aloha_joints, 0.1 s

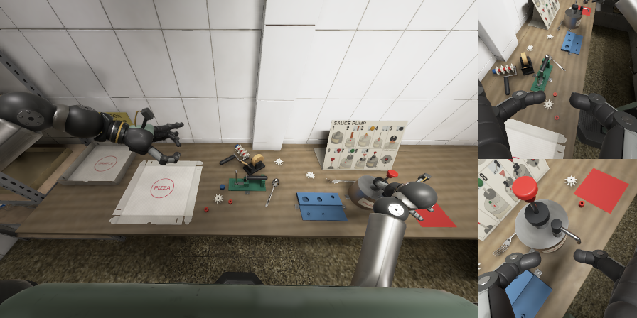R joints 0 8 32 114 33 -77 77, 450 -616 1074, 42 -52 -74, -78 -63 1, 40, tips 0 -30 129, 23 103 129, 0 28 131, -23 103 129. L joints 46 73 -31 120 -63 27 155, 481 193 1288, 18 -79 -58, -98 -22 0, 29, tips 0 25 129, 23 -101 130, 0 -22 131, -23 -103 129. Torso joints 930. Base. Camera 130 3 1654, 65 1 -76, 1 -100 0
[0.809, 1.269, -0.545, 2.091, -1.094, 0.471, 2.705, 0.23, 0.000, 0.025, 0.129, 0.023, -0.101, 0.130, 0.000, -0.022, 0.131, -0.023, -0.103, 0.129, -0.004, 0.147, 0.563, 1.997, 0.570, -1.343, 1.338, 0.31, 0.000, -0.030, 0.129, 0.023, 0.103, 0.129, 0.000, 0.028, 0.131, -0.023, 0.103, 0.129, 0.930, 0.000, 0.000, 0.000]

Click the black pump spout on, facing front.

[0.810, 1.267, -0.546, 2.089, -1.096, 0.470, 2.703, 0.24, 0.000, 0.025, 0.129, 0.023, -0.102, 0.129, 0.000, -0.022, 0.131, -0.023, -0.102, 0.130, -0.024, 0.154, 0.545, 2.015, 0.592, -1.347, 1.349, 0.31, 0.000, -0.030, 0.129, 0.023, 0.102, 0.129, 0.000, 0.028, 0.131, -0.023, 0.102, 0.129, 0.930, 0.000, 0.000, 0.000]
